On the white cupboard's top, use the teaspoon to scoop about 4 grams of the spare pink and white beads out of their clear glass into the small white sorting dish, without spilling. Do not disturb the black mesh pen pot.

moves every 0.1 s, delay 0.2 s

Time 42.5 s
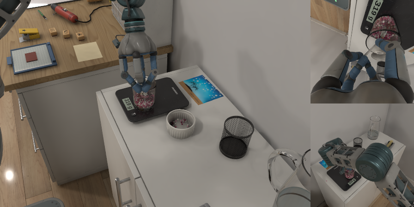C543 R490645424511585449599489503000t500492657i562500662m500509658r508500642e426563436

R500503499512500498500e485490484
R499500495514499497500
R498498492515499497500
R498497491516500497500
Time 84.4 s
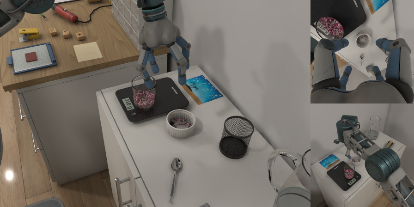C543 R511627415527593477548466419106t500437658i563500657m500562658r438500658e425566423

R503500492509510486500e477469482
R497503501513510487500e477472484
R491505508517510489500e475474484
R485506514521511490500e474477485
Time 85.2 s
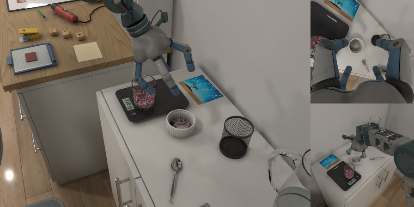C543 R506629419551586501511495401106t500437658i563500657m500562658r438500658e406546411

R473501524523509500500e480490493
R475500522521509501500e482490494
R478499519518508501500
R482499515515506502500
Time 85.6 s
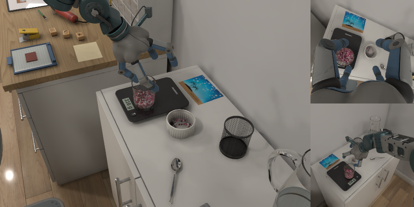C543 R496630428553582520498524403106t500437658i563500657m500562658r438500658e398541408

R486498512511504501500
R491499507507503501500
R496500504
R499500501501500501500
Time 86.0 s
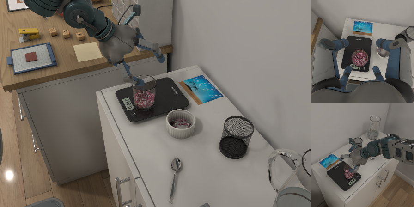C543 R488629435555578531489544411106t500437658i563500657m500562658r438500658e393540407

hold
hold
hold
R501509500
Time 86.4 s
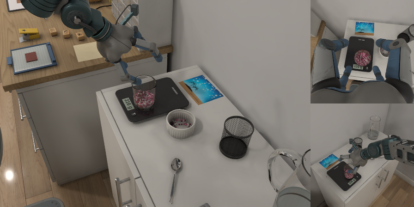C543 R488629435554578532489544411106t500437658i563500657m500562658r438500658e393540407

R502518501499500501500
R504528502498500502500
R504533502498500503500
R504534501498500503500
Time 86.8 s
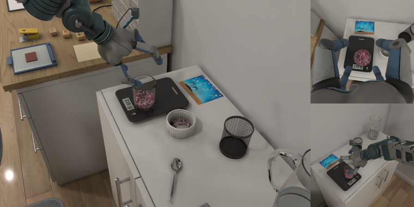C543 R489636436553579531488543411106t500437658i563500657m500562658r438500658e398541407

R503532501499500502500
R502528501499500502500
R501525501
R500522500
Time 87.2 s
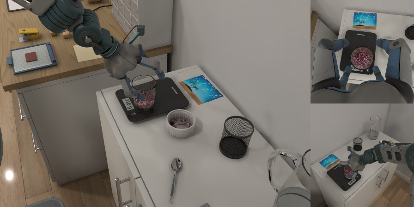C543 R490649436550582530487541410106t500437658i563500657m500562658r438500658e408545409

R500518499
R500511499
hold
hold
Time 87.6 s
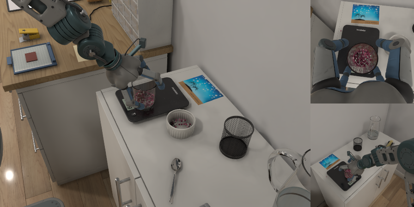C543 R490657436549582529486540410106t500437658i563500657m500562658r438500658e413548409

hold
Rt500511500i488500500m500489500r511500500
hold
Rt500512500i488500500m500489500r511500500
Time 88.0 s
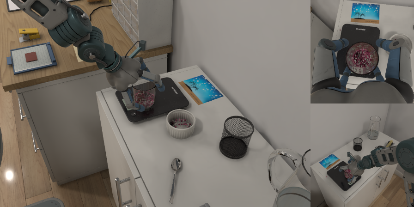C543 R490657436549582529486541410097t500443658i558500658m500558658r442500658e413548409

Rt500512500i488500500m500488500r512500500
Rt500505500i488500500m500488500r512500500
Rt500502499i497500499m500497499r503500499
R500500500t500507498i490500498m500490498r509500498
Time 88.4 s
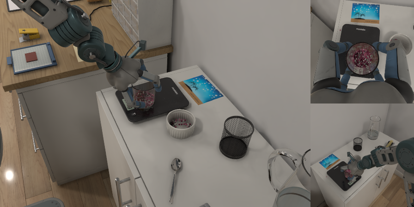C543 R490657436549582529486540410080t500450658i550500658m500549658r451500658e413548409

Rt500512496i482500495m500483495r517500495
Rt500513497i480500495m500481495r519500495
Rm500481495
hold
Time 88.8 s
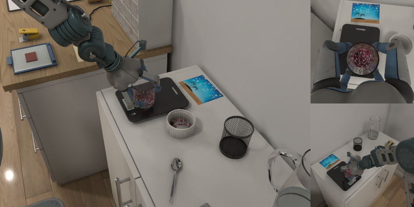C543 R490657436549582529486540410078t500452657i548500657m500549658r452500657e413548409

hold
R502492500
R506485501
R517483503
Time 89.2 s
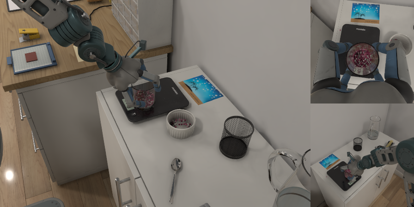C543 R491655436549582529486540410077t500452657i548500657m500549658r452500657e412548409

R526486504500501500500
R537492506500503500500
R545496507500504499500
R549498507500504499500
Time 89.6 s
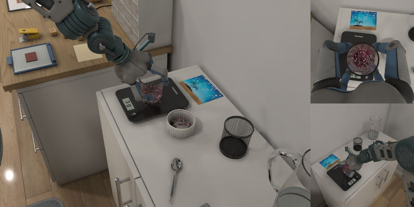C543 R503651438550582528484540410077t500452657i548500657m500548658r452500657e416549410

R551499505500504499500
R552498502501504499500e533521502
R552498499501504499500e533525501
R551498494500504499500e534522498
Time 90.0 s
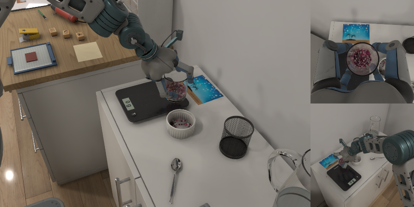C543 R522651440551582525479540411077t500452657i548500657m500548657r452500657e430556412

R550499491500504499500e535521495
R548499488500504499500e534521493
R544499488501504499500e531521492
R535501491501503499500e526519493
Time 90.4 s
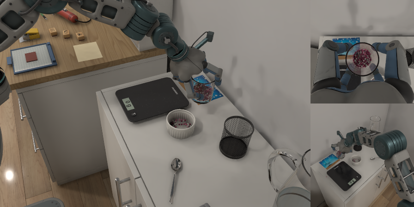C543 R543651437552582522474540412077t500452657i548500657m500548657r452500657e445566410

R526506492500502499500e520518495
R517513495500501499500
R511517497
R507518498
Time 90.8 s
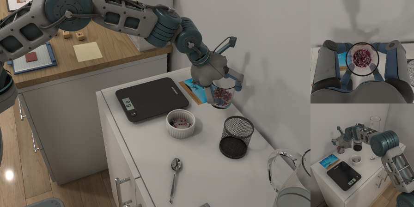C543 R555655434553582520471540413077t500452657i548500657m500548657r452500657e454574408

R504515499
R501508499
hold
R499499500
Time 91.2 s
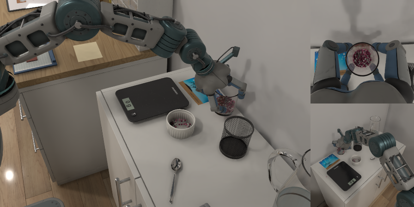C543 R557660433554582521471541413077t500452657i548500657m500548657r452500657e457578407

R500499500
hold
R500500499
R499501500
R499503500
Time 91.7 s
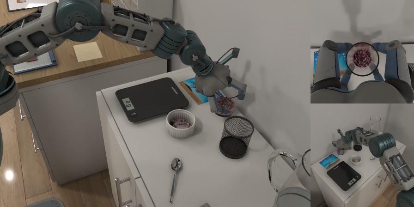C543 R557661433554582521471541413077t500452657i548500657m500548657r452500657e457578407

R500504500
R500499500
hold
hold
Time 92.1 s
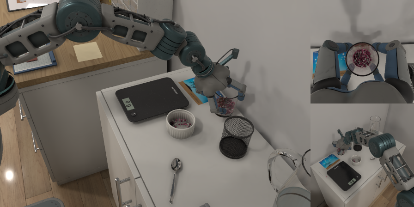C543 R557661433554582521472541413077t500452657i548500657m500548657r452500657e457578407

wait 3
Rt500510499i482500496m501482496
R500500500t500505499i491500498m500492498r509500498
Rt500499500i501500500m500501500r499500500
Rt500498500i502500500m500502500r498500500
Rt500496500i504500500m500504500r496500500
Rt500495500i505500500m500506500r494500500
Rt500494500i505500500m500505500
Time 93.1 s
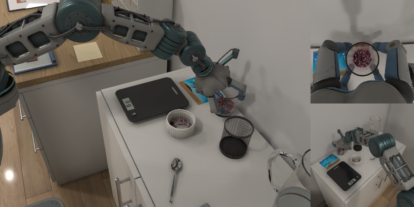C543 R557661433554582521471541413082t500450657i551500657m500551657r449500657e457578407

Rt500497500m500503500r497500500
Ri501500500
hold
hold
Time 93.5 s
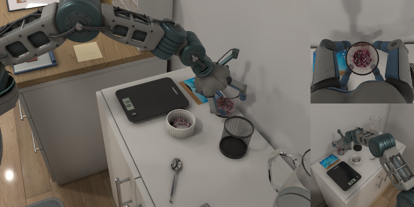C543 R557661433554582521471541413091t500445657i555500657m500555657r445500657e457578407

R500489500t500494500i506500500m500507500r493500500
R500477500
R499462499
R497453498500500501500r498500500
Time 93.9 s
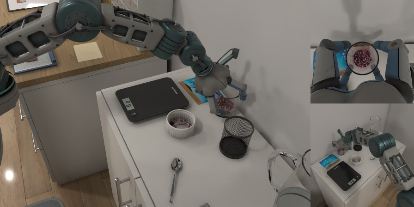C543 R557657433554582521472541413100t500441657i559500657m500559657r441500657e456576407

R484451494499500502500m500501500
R469456489499500504500
R460463486498500505500
R460470484498501505500
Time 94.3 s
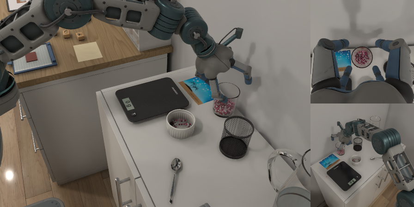C543 R550638431552583520471539413104t500439657i561500657m500561657r439500657e448564406

R468479487498501505500
R477486491499500504500
R488493495
hold
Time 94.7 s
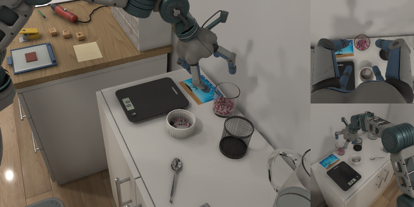C543 R537628426548586518468536412104t500439657i561500657m500561657r439500657e437554405

hold
hold
hold
R500500500
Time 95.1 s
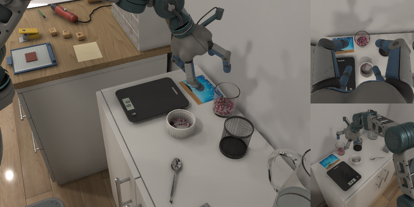C543 R536627425547587518468536412104t500439657i561500657m500561657r439500657e436553404

hold
hold
hold
hold
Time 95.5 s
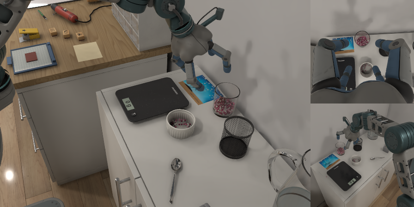C543 R536627425547587518468536412104t500439657i561500657m500561657r439500657e436553404

hold
hold
hold
hold
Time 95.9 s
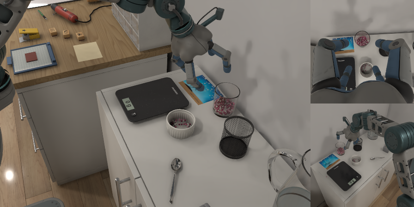C543 R536627425547587518468536412104t500439657i561500657m500561657r439500657e436553404

done
